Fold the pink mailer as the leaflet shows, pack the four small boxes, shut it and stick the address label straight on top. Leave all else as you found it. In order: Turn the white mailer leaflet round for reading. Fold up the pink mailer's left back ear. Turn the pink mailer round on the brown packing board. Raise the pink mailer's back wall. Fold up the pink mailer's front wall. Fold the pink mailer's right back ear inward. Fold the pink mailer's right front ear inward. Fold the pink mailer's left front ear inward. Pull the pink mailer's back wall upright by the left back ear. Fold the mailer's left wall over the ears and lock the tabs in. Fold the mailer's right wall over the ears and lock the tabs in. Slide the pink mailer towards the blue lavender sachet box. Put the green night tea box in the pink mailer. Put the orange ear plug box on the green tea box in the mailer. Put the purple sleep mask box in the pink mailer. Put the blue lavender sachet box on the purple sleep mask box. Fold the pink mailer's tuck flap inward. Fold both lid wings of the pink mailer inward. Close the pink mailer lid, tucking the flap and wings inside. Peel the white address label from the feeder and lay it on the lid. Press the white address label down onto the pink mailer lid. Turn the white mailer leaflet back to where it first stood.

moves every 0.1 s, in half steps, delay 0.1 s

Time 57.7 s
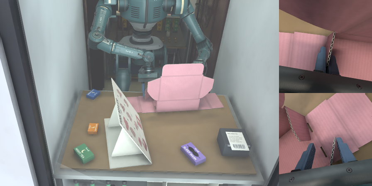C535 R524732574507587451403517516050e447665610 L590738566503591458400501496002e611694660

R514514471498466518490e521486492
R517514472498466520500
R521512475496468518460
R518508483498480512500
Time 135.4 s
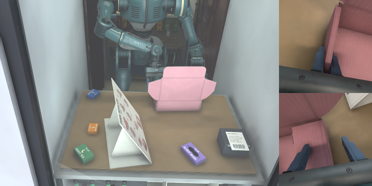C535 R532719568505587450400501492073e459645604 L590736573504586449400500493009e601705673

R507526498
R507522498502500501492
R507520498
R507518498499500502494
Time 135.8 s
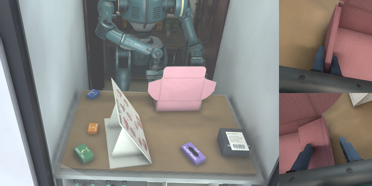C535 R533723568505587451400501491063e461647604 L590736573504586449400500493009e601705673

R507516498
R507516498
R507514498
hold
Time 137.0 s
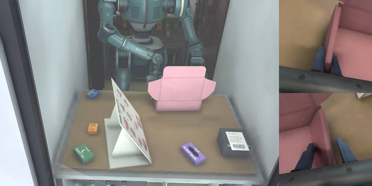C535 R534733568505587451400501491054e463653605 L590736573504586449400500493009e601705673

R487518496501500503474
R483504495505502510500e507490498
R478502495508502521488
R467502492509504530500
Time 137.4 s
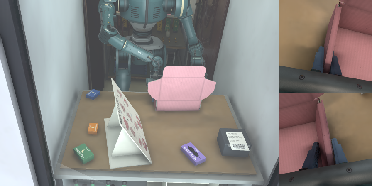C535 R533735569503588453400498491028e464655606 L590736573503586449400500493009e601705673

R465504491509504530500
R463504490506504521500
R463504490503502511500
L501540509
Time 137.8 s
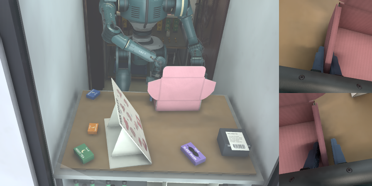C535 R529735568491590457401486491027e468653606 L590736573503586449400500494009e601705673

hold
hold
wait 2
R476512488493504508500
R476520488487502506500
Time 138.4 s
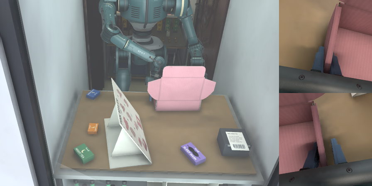C535 R529735568492590457401486490027e467653606 L590736573503586449400500494009e601705673

R474526490481500507500
R472530489479500506500
R472530489481500507500
R473534491483500507500e505514504
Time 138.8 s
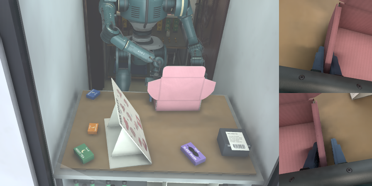C535 R529736568494585447401487490027e467654606 L590736573503586449400500494009e601705673

R477534495487502508500
R480532496
R486516498495502509500
R490502497501504509474
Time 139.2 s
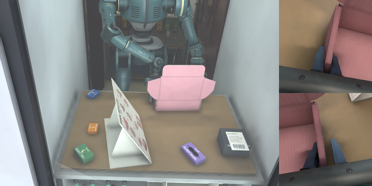C535 R529736568494583444401487490027e467654606 L590736573503586449400500494009e601705673

R495500496503504499500
R497502495504504489500
R494506492503504484500
R494508492505502485500
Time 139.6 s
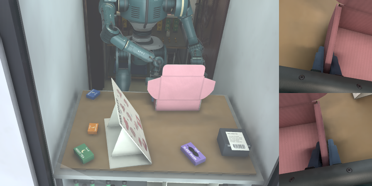C535 R531736568498586448401492490012e466654606 L590736573503586449400499494009e601705673

R492508491504502493500
hold
hold
hold
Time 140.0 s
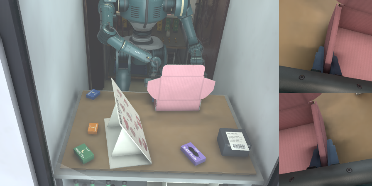C535 R531736568504586450400500492009e463655606 L590736573503586449400500494009e601705673

R494506494e482520505
Re470550514
Re466568523
Re470570528
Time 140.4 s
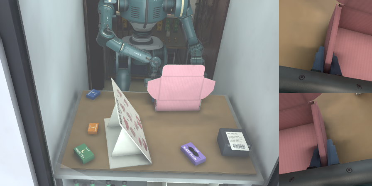C535 R531736568504586450400500492009e461660607 L590736573503586449400500494009e601705673

Re477570533
R493506496e482568536
Re488566538
Re493564542
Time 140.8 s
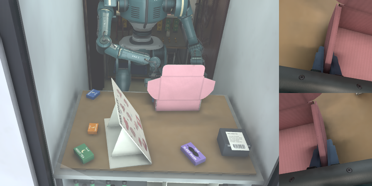C535 R531736568504586450400500492009e458674613 L590736573503586449400500494009e601705673

Re500562546
Re505560550
Re511556550
Re516554554
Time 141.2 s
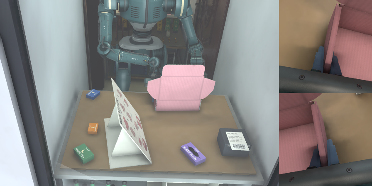C535 R531736568504586450400500492009e459686622 L590736573503586449400500494009e601705673

Re522548555
R495506496e528544557
Re532538557
R492506498e523528541
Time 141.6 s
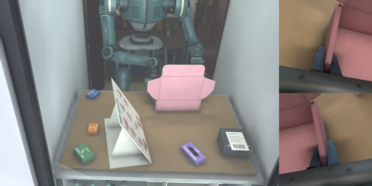C535 R531736568504586450400500492009e465696633 L590736573503586449400500494009e601705673

Re507512519
hold
hold
hold
R494504498504498501519 L502518501
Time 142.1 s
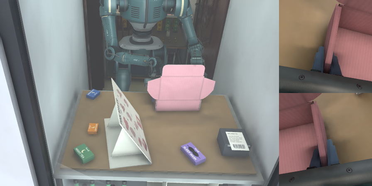C535 R531736568504586450400500492009e469699638 L590736573503586449400500494009e601705673

R494500500 L501502496
R496492499 L502496494
R499480497
R501452498 L499498497
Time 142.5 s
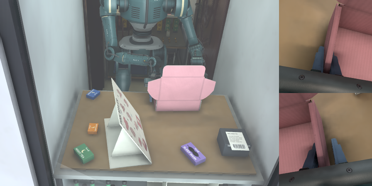C535 R530735568504587451400499492028e468699638 L590735573503587451400500493009e601705672

R500426500
R502412501
R498418499 L496500499
R485442500 L475500498
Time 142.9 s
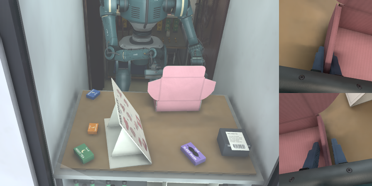C535 R530720568504587451400500491028e469697635 L590735573504587451400500493009e601704672

R469466498 L451500497
R454486500500502500500 L428498496500502500500
R448498500 L416498494499504502500
R443502501500504500500 L406500493499504502500
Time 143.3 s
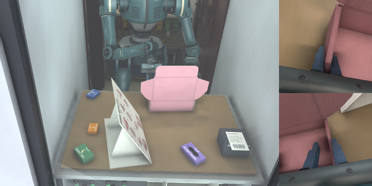C535 R523713568504587451400500492028e466696634 L579735572503587451400500493009e596706670

R439502501 L401500494499504502500
R437502501 L397498492497504501500
R437502501500502500500 L399500493499504502500
R441502500e453504508 L403500494499504502500
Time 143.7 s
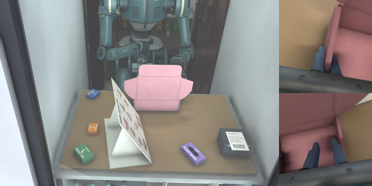C535 R511713568503587451400500493028e457699636 L558735570502587450400500496009e586707666

R446500499500504500500 L411500495499504502500
R452500499 L423500497500504500500
R460502500 L436500496500504500519
R477500501 L463500499500502500500
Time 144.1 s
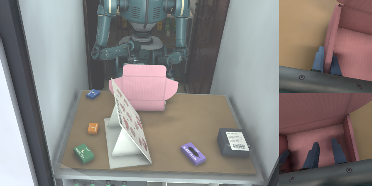C535 R500713568502587451400500495028e448700638 L541735569501587451400500499009e575707661

hold
L500502500
hold
L500500500
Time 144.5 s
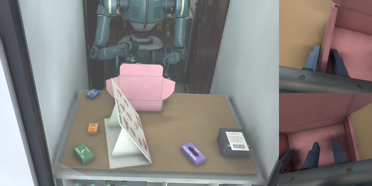C535 R498713568502587451400500495028e446700639 L538735569500587451400500499028e572706660

hold
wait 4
L499500502
R500498500 L499498504
hold
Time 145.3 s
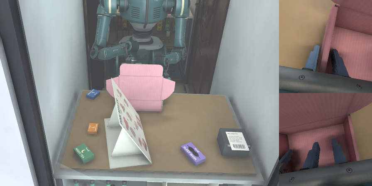C535 R498713568502587451400500496028e446700639 L538735569500587451400500499028e572707660

hold
hold
L500458500
L502416501
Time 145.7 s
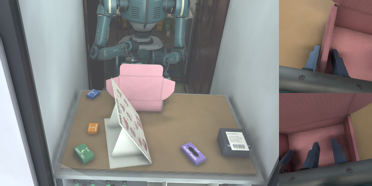C535 R498713568502587451400500496028e446700639 L538735570500587451400500499028e572707660

L510398507
R504502501 L526412517
R524506503 L556450528
R549510505502498501500 L581490534
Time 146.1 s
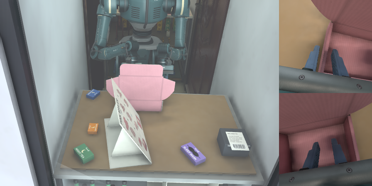C535 R498713568502587451400500496028e446700639 L541715572500587450400500499028e572705656

R563510506 L592528534
R559508506 L584542525
R537506503 L552532515
R514502502 L520512504
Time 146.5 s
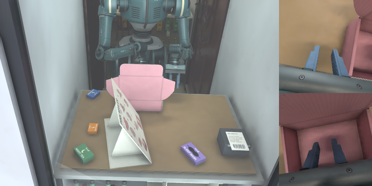C535 R510715570502588452400500495028e454700637 L559720578500587451400500499028e583708665

hold
hold
hold
B500499505
B500498513
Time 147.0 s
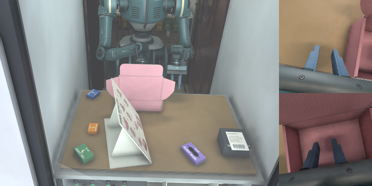C535 R511715570502588452400500495028e456700637 L560721578500587451400500499028e585708667

B501496524
B502495535
B503493545
B503492553
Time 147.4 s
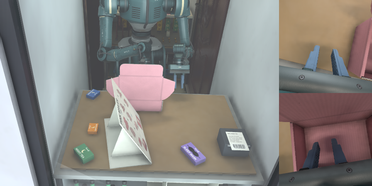C535 R518715569506588452401500488028e458700633 L566721581503587451400500493028e585708671

B503491560
B504491567
B504490573
B505489578
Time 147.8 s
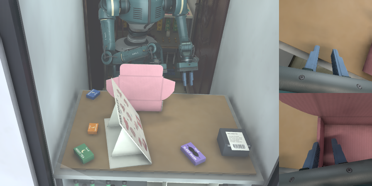C535 R536715570514588454404500472028e467700623 L581721590511587452403500476028e586708682

B505488582
B505488583
B504488584
R500500500 B505488583
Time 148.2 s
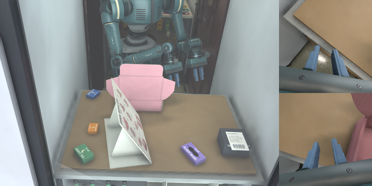C535 R561715576524588458413500450028e481700612 L600721606522587456411500454028e583708696

B505488582
B505489578
B504490574
B504490568
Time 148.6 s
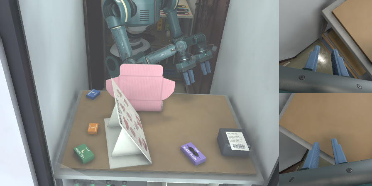C535 R584715588533588465427500431028e498700604 L615721626532587462424500435028e577708710

B503491561
B503492554
B502494545
B502495536
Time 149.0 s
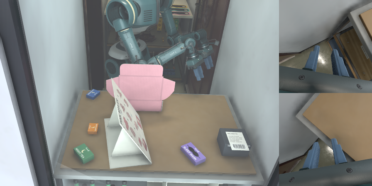C535 R599715601539588471441500419028e512700601 L623721644538587469438500422028e570708720

B501496526
B501498515
hold
hold
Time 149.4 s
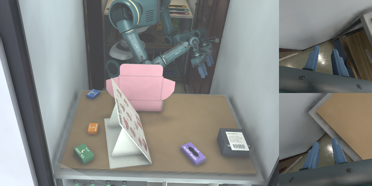C535 R605715608541588475448500415028e518700600 L625721653541587472444500417028e566708724

hold
hold
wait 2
E490500
E469500
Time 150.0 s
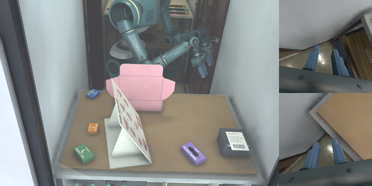C535 R605715608541588475448500415028e518700600 L625721653541587472444500417028e567708724

E438500
E405500
E376500
E354500
